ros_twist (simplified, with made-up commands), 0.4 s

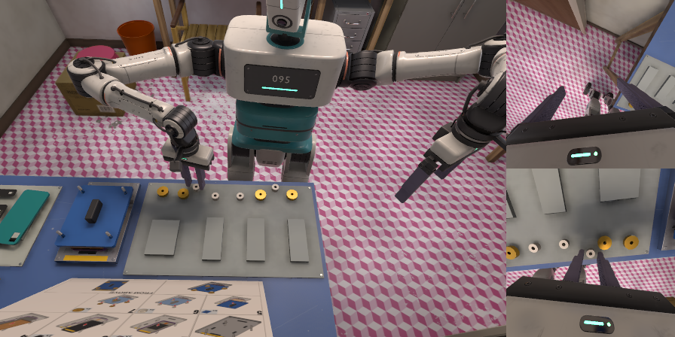R 345 -228 33, 0 0 -100, -15 -99 0, 32. L 399 354 217, 0 0 -100, 58 -81 0, 128. Base. Camera 797 -23 743, -60 -4 -80, -10 99 3

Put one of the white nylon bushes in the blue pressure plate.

right_twist: {linear: {x: 0.000, y: 0.000, z: -0.037}, angular: {x: 0.00, y: 0.00, z: 0.00}}
right_gripper: {position: 0.032}
left_twist: {linear: {x: 0.000, y: 0.000, z: 0.000}, angular: {x: 0.00, y: 0.00, z: 0.00}}
left_gripper: {position: 0.128}
cmd_vel: {linear: {x: 0.000, y: 0.000}, angular: {z: 0.000}}
